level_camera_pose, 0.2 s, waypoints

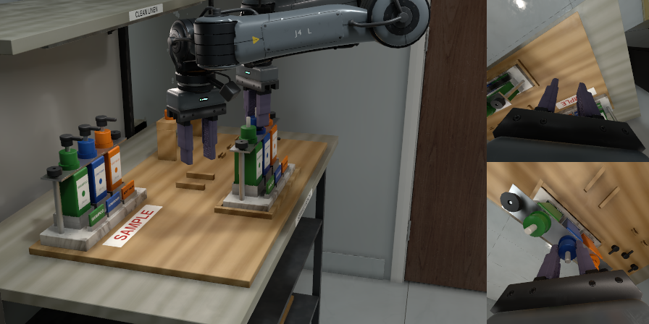R 29 392 1369, 0 100 0, -58 0 82, 32. L -83 379 1090, 0 100 0, -82 0 -57, 37. Base. Camera 580, 0 34 94, 100 0 0
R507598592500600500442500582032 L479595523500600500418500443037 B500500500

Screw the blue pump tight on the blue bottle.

R507598592500600500479500598025
